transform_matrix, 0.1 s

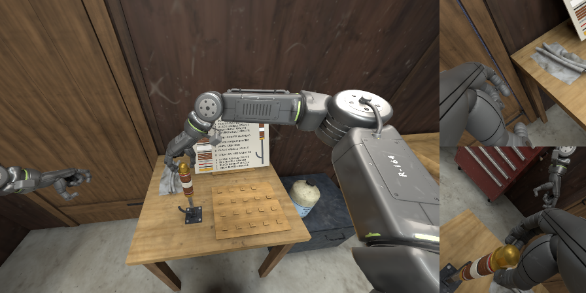R 463 27 299, 2 -2 -100, -3 100 -2, 34, tips 13 16 105, 20 63 105, 5 63 105, -8 34 55, -19 34 49. L 524 369 201, -9 -33 -94, -97 26 0, 26, tips 13 -13 91, 13 -66 91, 6 -37 63, -8 -33 55, -18 -33 50. Base. Camera 138 -17 622, 76 -16 -62, -21 -98 0
right matrix: -0.999 -0.034 0.017 0.463 -0.035 0.999 -0.020 0.027 -0.017 -0.021 -1.000 0.299; gripper: 0.034; thumb: 0.013 0.016 0.105; index: 0.020 0.063 0.105; middle: 0.005 0.063 0.105; ring: -0.008 0.034 0.055; little: -0.019 0.034 0.049
left matrix: -0.239 -0.967 -0.090 0.524 -0.909 0.256 -0.330 0.369 0.342 0.003 -0.940 0.201; gripper: 0.026; thumb: 0.013 -0.013 0.091; index: 0.013 -0.066 0.091; middle: 0.006 -0.037 0.063; ring: -0.008 -0.033 0.055; little: -0.018 -0.033 0.050
base: 0.000 0.000 0.000

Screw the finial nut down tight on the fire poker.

right matrix: -0.857 -0.515 0.007 0.461 -0.515 0.857 -0.003 0.028 -0.004 -0.006 -1.000 0.299; middle: 0.005 0.063 0.106; little: -0.018 0.034 0.049
left matrix: -0.240 -0.967 -0.090 0.523 -0.909 0.256 -0.330 0.370 0.342 0.002 -0.940 0.201; gripper: 0.025; thumb: 0.013 -0.014 0.091; index: 0.013 -0.066 0.092; ring: -0.009 -0.034 0.055
